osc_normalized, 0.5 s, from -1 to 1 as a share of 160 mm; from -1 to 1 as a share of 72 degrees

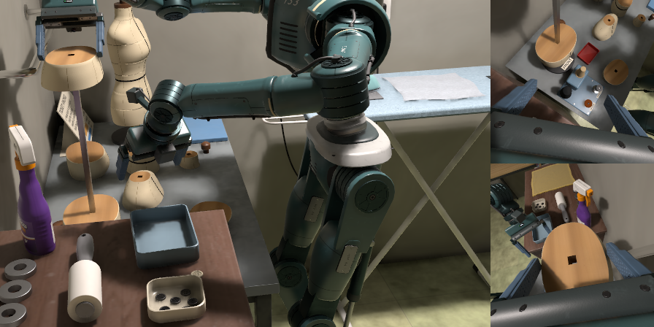R 599 104 500, 6 74 -67, 100 -9 -1, 106. L 465 265 302, 20 -54 -82, -94 -35 0, 110. Base. Camera 495 1497 872, -16 -89 -42, -98 19 -3

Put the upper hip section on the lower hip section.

[-0.001, 0.003, -0.319, 0.000, 0.000, 0.000, -0.75, 0.000, 0.000, 0.000, 0.000, 0.000, 0.000, -1.00, 0.000, 0.000, 0.000]
